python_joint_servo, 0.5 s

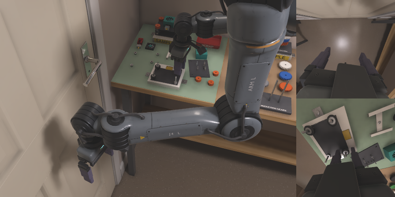R joints -17 5 -16 102 -4 -84 18, 311 -164 39, 0 0 -100, 4 -100 0, 34. L joints -10 -6 31 101 -27 -90 -4, 330 380 71, 0 0 -100, 0 -100 0, 94. Torso joints 786. Base. Camera -23 729 852, 33 -61 -72, -88 -47 0
right.servo_j([-0.293, 0.094, -0.274, 1.776, -0.069, -1.469, 0.316])
right.gripper.move(0.034)
left.servo_j([-0.168, -0.101, 0.535, 1.768, -0.468, -1.572, -0.075])
left.gripper.move(0.094)
torso.move(0.786)
base.move(0.000, 0.000, 0.000)

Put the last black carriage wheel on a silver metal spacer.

right.servo_j([-0.302, 0.038, -0.140, 1.937, -0.114, -1.631, 0.187])
